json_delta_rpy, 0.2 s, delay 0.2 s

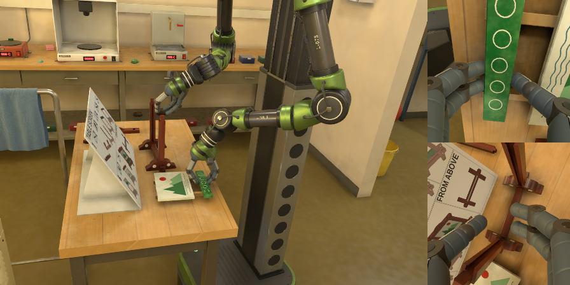R 331 -127 210, 34 -40 -85, -92 -32 -22, 26, tips 0 -22 146, 12 21 147, -12 21 147. L 249 95 24, -3 1 -100, 98 -19 -3, 25, tips 0 21 145, 12 -22 146, -12 -22 146. Base. Camera 704 1096 721, -39 -81 -45, -91 40 8

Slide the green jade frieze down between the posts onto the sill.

{"right": {"position": {"x": 26.5, "y": 24.6, "z": 21.2}, "rotation": {"roll": 4.9, "pitch": 4.7, "yaw": -3.7}, "grip": 0.20}, "left": {"position": {"x": 5.6, "y": -1.5, "z": 21.2}, "rotation": {"roll": -0.2, "pitch": -2.6, "yaw": 0.3}, "grip": 0.07, "index": {"index_x": 0.0, "index_y": 1.2, "index_z": -1.1}}}
